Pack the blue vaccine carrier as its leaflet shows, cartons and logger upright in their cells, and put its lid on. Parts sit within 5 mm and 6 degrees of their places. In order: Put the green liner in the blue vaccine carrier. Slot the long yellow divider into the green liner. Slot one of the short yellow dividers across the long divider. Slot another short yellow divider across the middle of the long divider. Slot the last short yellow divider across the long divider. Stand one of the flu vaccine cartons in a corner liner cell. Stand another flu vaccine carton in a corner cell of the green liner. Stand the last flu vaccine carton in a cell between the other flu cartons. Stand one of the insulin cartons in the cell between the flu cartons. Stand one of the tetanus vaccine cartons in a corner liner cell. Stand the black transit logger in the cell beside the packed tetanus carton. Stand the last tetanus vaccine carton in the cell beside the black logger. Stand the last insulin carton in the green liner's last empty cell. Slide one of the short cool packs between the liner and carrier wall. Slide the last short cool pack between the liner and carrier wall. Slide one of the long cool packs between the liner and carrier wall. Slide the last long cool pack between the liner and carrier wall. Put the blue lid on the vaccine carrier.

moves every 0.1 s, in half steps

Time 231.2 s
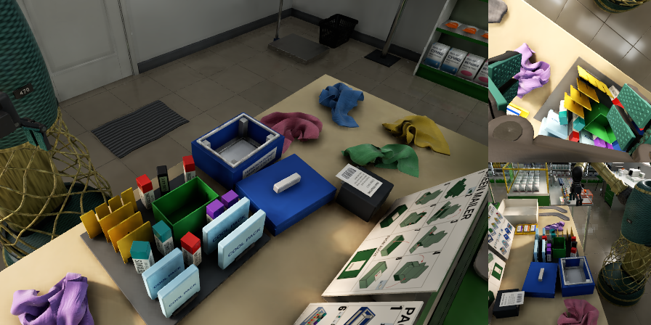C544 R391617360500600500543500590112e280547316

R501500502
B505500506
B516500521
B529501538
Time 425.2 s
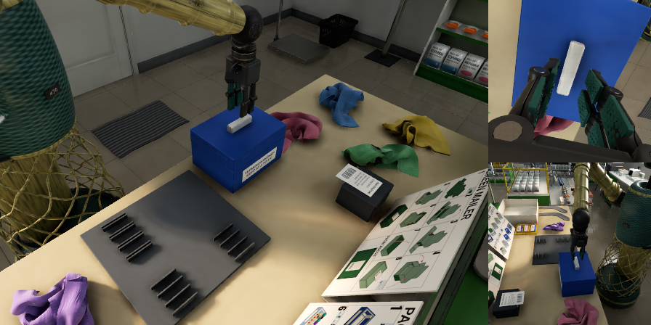C544 R501635446500600500427500568036e408533385

R500418500e478476498
R502440499e485482500
R500458500e490488502
R499478503e496494500
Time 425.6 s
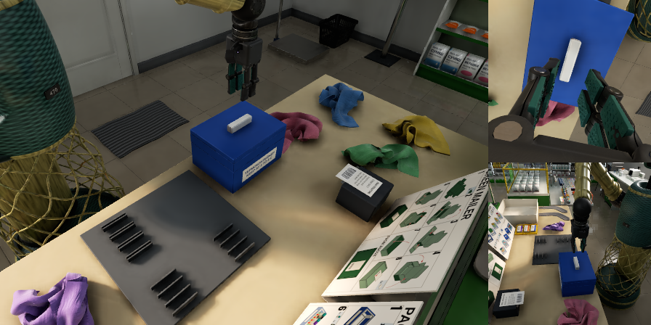C544 R501620446500600500427500568036e404529385

Re500498500
hold
hold
R500500500
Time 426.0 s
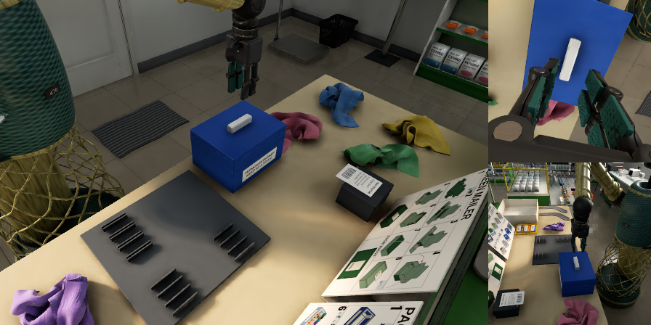C544 R501620446500600500427500568036e404529385

hold
hold
hold
hold
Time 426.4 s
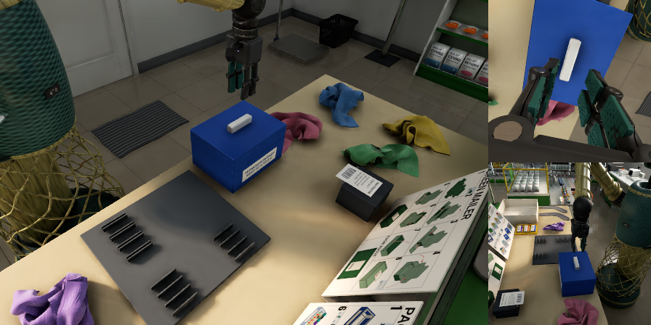C544 R501620446500600500427500568036e404529385

hold
hold
hold
hold
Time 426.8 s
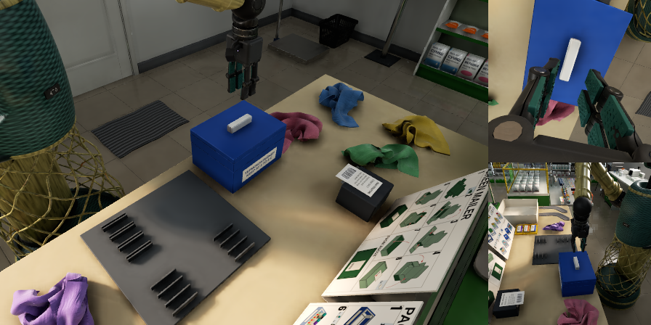C544 R501620446500600500427500568036e404529385

done
